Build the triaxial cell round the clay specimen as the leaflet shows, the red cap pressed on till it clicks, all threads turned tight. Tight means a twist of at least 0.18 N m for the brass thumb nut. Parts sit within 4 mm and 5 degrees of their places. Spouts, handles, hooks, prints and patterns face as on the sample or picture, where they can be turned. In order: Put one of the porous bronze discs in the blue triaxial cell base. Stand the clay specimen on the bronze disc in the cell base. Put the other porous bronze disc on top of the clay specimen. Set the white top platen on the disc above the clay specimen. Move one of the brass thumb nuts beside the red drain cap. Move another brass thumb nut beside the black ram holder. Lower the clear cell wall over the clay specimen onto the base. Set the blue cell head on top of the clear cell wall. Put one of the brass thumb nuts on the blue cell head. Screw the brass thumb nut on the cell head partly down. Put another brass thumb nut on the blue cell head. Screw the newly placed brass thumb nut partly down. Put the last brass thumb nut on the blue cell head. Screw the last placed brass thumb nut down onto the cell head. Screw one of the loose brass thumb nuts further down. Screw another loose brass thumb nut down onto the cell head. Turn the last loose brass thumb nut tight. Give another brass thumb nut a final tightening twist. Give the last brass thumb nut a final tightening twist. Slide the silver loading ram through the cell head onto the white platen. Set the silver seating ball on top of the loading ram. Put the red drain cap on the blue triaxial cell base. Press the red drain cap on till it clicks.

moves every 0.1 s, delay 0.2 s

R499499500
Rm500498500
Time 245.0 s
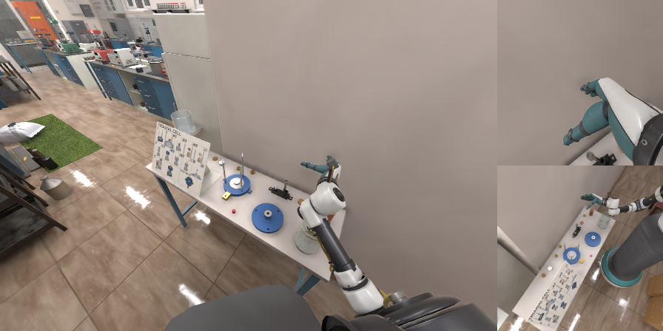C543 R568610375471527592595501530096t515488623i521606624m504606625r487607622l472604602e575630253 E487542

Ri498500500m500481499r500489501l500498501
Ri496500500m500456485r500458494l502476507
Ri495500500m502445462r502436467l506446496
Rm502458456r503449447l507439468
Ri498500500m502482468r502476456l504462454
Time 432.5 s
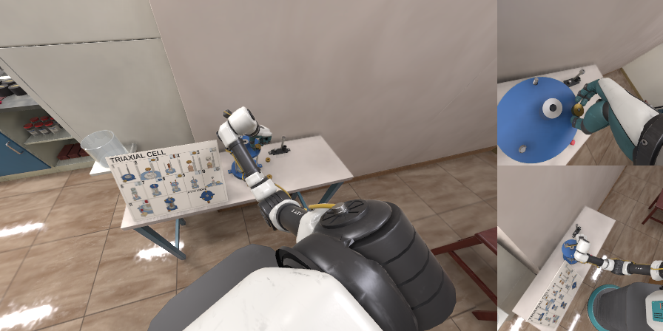C550 R511631389501600500567499574030t515524624i524569625m506569624r490540564l479539557e522621306 E465550

R501491498500499500500m500501501l500500501
R503478498500497500500
R507476497500492500500t500497500i500503500m500504501
R512489495500486500500m500503500
R516507493499481500500
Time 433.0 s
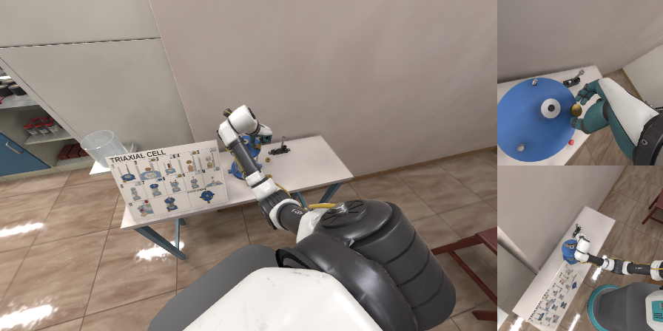C550 R511628389501600500566499575034t515522625i524571625m507571625r490540566l478539559e522620306 E465550

R518517493500479500500
R518522493500479500500
R518524493500479500500
R517525493500479500500
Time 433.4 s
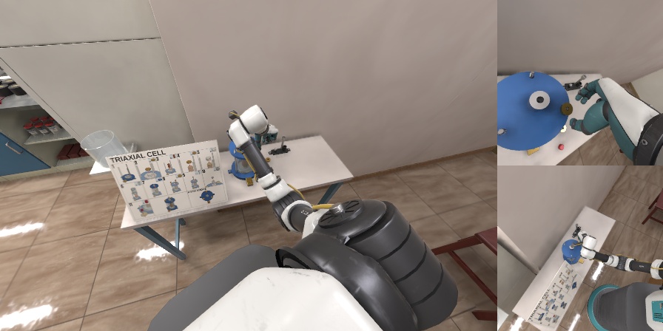C550 R517628387501600500548500588040t515519625i524574625m507574625r490540566l478539559e535622305 E465550

R516524494500479501500
R515525496500479501500
R514524500500479501500
R511524504500480500500
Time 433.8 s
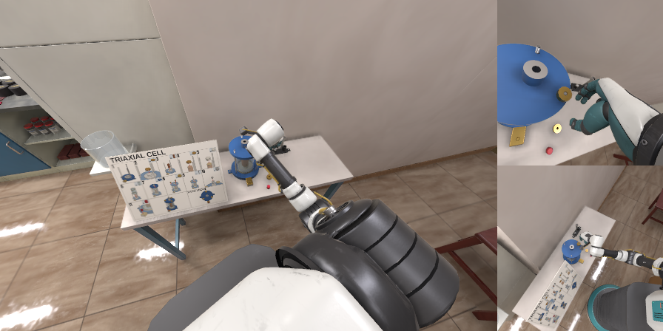C550 R523638385502600500522500598040t515519625i524574625m507574625r490540566l478539559e557622298 E465550

R508523510500479500500
R504522515500479500500
R502520520500480501500
R500519523500480501500
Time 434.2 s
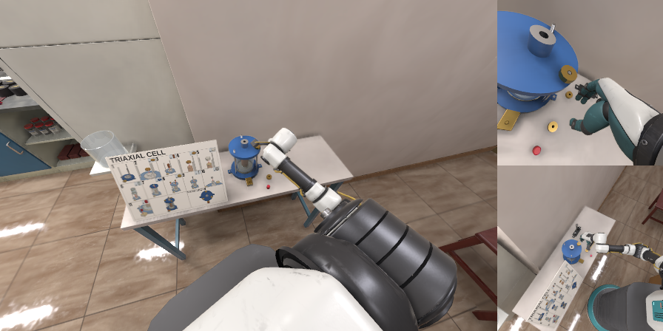C550 R527648387501600500494500600040t515519625i524574625m507574625r490540566l478539559e572616296 E465550

R498519525500479500500
R498518525501479500500
R497517525501480500500
R498516523501482500500
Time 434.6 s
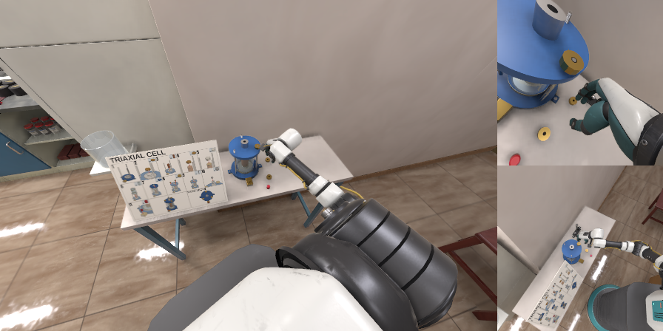C550 R528656395501600499467501594040t515519625i524574625m507574625r490540566l478539559e571614300 E465550

R497515520500483500500
R497515515500486500500
R497515511501490500500
R499512506501494500500
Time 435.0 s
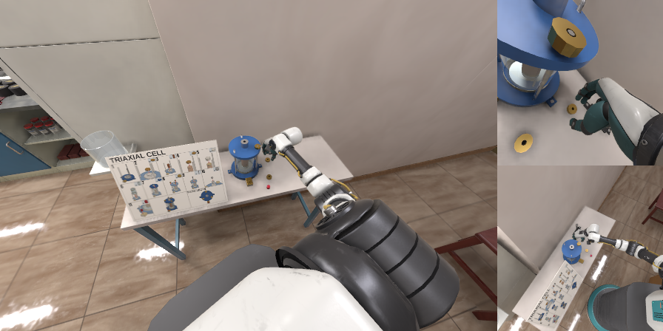C550 R527663404501600499445501584040t515519625i524574625m507574625r490540566l478539559e563613308 E465550

R499506502
hold
hold
hold
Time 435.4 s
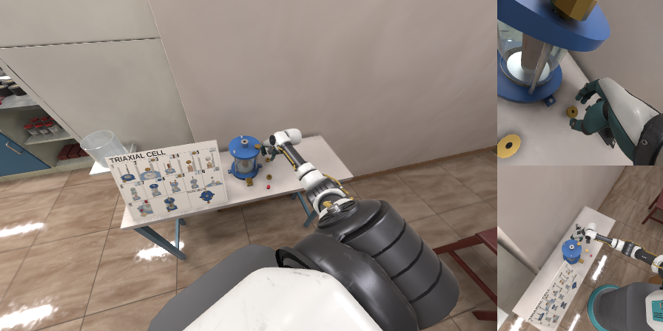C550 R527669408500600500437500578040t515519625i524574625m507574625r490540566l478539559e558612312 E465550

R501505499
R501512499
R501515499
R500512499
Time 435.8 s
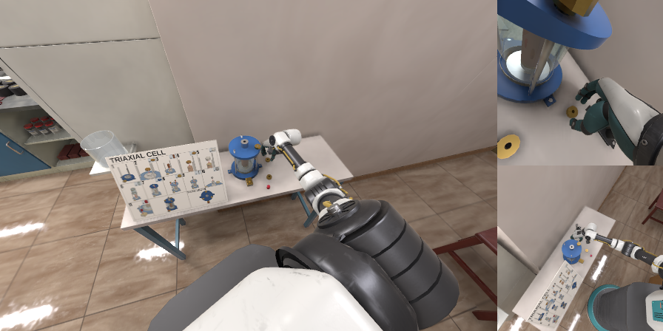C550 R527670408500600500437500578040t515519625i524574625m507574625r490540566l478539559e558613312 E465550

R499506499
hold
hold
Rt500507500i500495500m500495500
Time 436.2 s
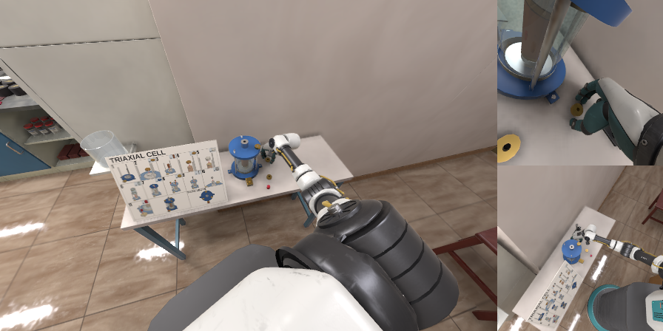C550 R527675408500600500437500578040t515519625i524574625m507574625r490540566l478539559e555613312 E465550

hold
Rt500507500i500495500m500495500
Rt500506500i500494500m500495500
Rt500506500i500495500m500495500
Rt500505500i500494500m500495500
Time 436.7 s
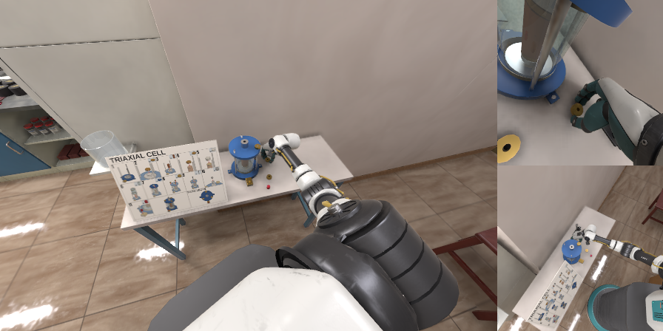C550 R527675408500600500437500578029t515525625i524569626m507569625r490540566l478539559e555613312 E465550

Rt500502499i500498500m500499500
Rt501507498i499497499m500498499r500500499
Rt501512496i499495498m499496498r500500497l501501498
Rt502515496i499494498m499494498l501501497
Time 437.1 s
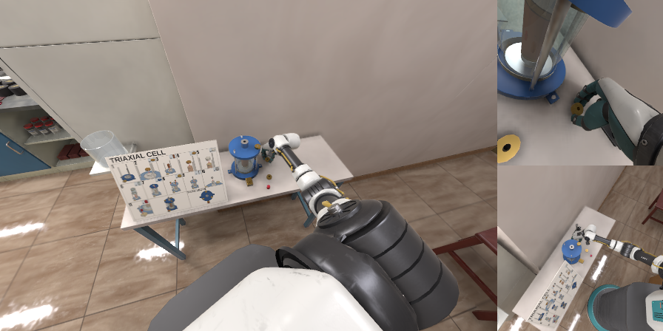C550 R527675408500600500437500578023t515528625i524565626m507566626r490540566l478539559e555613312 E465550

Rt501513496i499493498r500500497
Rm500493497r500500497l501500498
Rr500500497l501500498
Rr500500497l500500498
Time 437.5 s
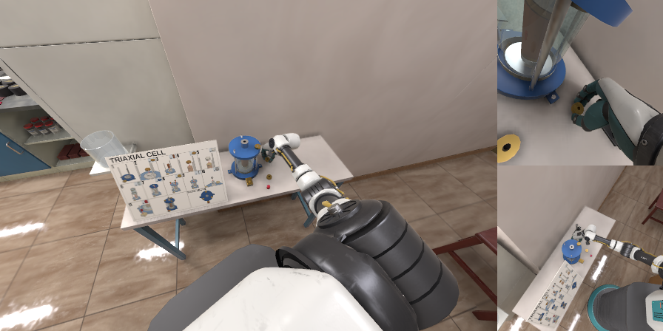C550 R527675408500600500437500578021t515530624i524565625m506566625r490540563l479540557e555613312 E465550

hold
Rm500494498r500501497l500500498
R500490498
R500476499l500501498
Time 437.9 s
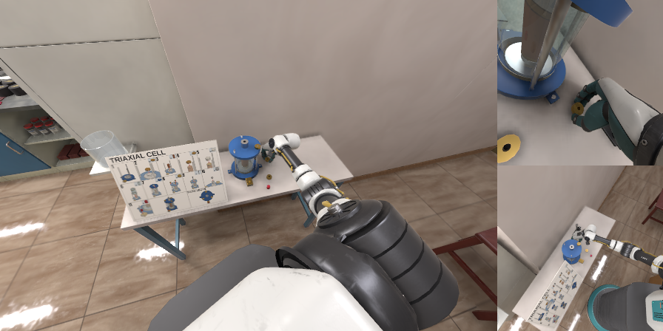C550 R527675408500600500437500578021t515530624i524565625m506565625r490540559l479540554e555613312 E465550

R500460499
R500448499t501513497r499501499l500501499
R500443498
R500440499
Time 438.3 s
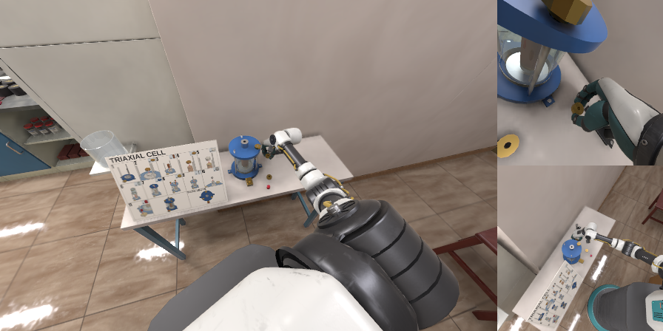C550 R527665408501600500437500578021t515530624i524565625m506565625r490541557l478541552e559612312 E465550

R499441499r500501499l500501499
R500441499
R498442498
R495442497500499501500
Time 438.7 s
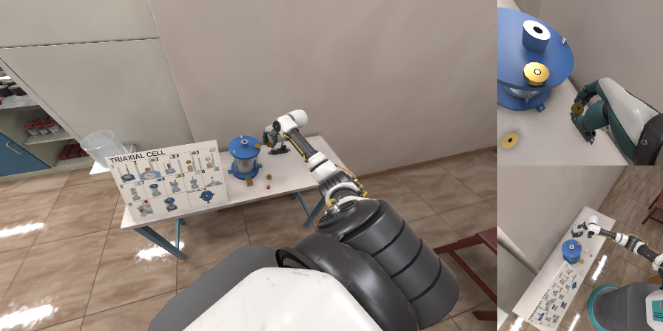C550 R527644408501600500437500578021t515530624i524565625m506565625r490542556l478541551e567606314 E465550

R486449491500496501500
R473460483500491500500
R460474475499488500500
R452486471499486500500
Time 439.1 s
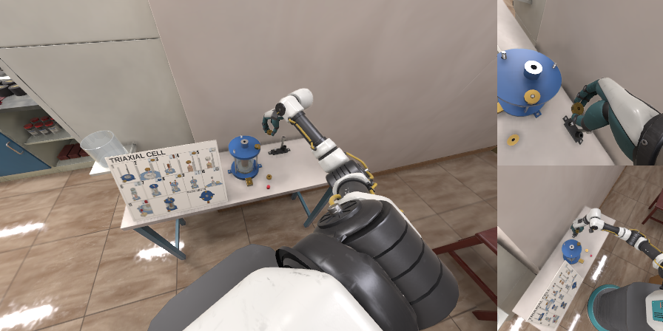C550 R524624406500600500435500576021t515530624i524565625m506565625r490542556l478542551e571598317 E465550

R451494470500485500500
R450497470500485500500
R452497471500485500500
R452497471500486500500
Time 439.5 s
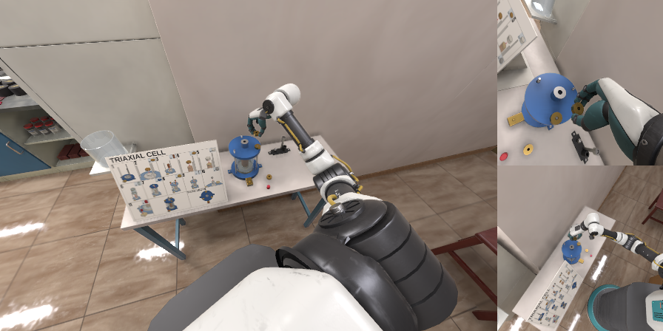C550 R507619395500600500422500562021t515530624i524565625m506565625r490542556l478542551e563603319 E465550

R457500474500487500500
R463506477500489500500
R475513484499492500500
R486518490
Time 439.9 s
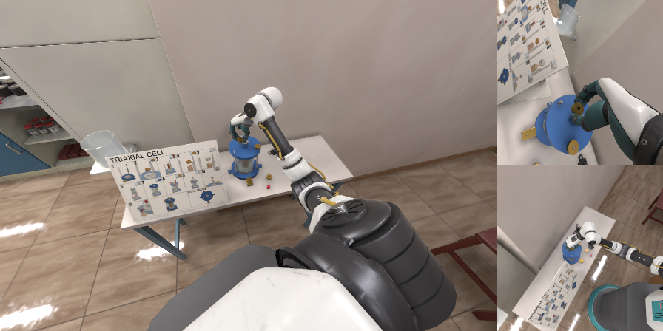C550 R490619385500600500412500547021t515530624i524565625m506565625r490542556l478542551e547611317 E465550

R495516495500498500500
hold
hold
hold
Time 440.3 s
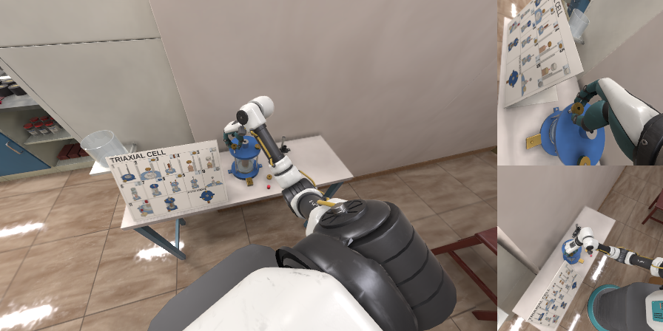C550 R485625382500600500409500542021t515530624i524565625m506565625r490542556l478542551e541615314 E465550

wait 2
R500500498
R500501498
R500503498
R500503498
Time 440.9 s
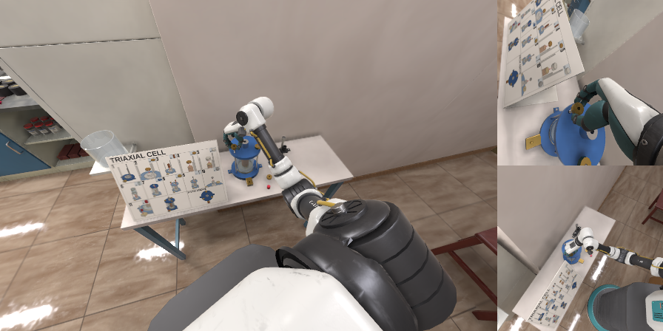C550 R485626382500600500409500542021t515530624i524565625m506565625r490542556l478542551e541616313 E465550

R499504498
R499503498
R499503499
R500503499
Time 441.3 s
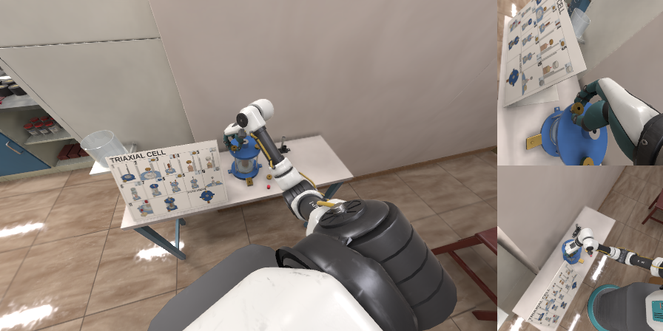C550 R485628382500600500409500542021t515530624i524565625m506565625r490542556l478542551e541616312 E465550

R500504499
R500504498
R500503498
R499502499
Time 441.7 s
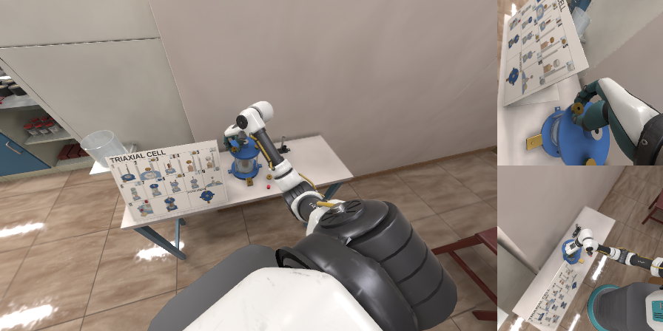C550 R485630382500600500409500542021t515530624i524565625m506565625r490542556l478542551e541617312 E465550

R499500499
R500498499t500513496r500501500
hold
hold
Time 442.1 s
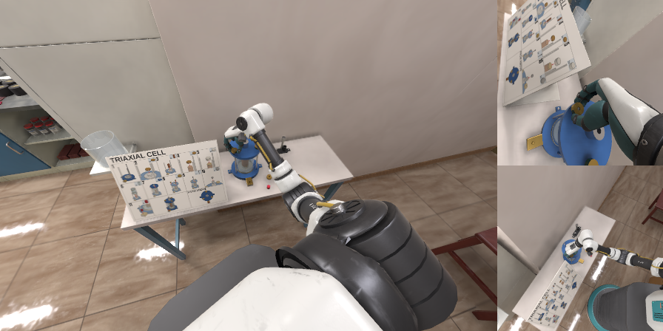C550 R484631382500600500409500542020t515529625i524565625m506565625r490542556l478542551e541617311 E465550

hold
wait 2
R499498499500503500500
R499499499500518500500t500506498i500497499m500497499
R499499499500536500500t500501500i500499500m500499500
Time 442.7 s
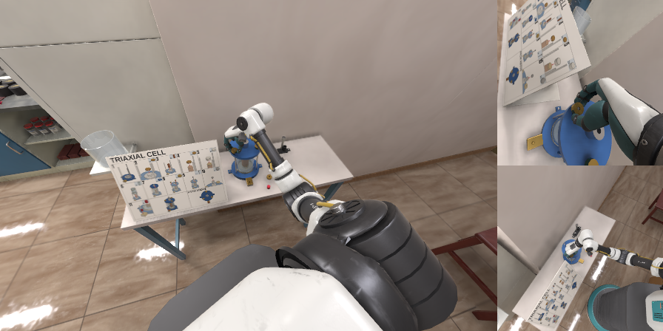C550 R485631382500600500409500542020t515530624i524565625m506565625r490543556l478542551e541617311 E465550

R499499499501547500500t500501500i499500500m500499500
R499498499501550499500i499500500m500499500
R500499499500551499500
R500499499500551499500t500500499i500502500m500502500
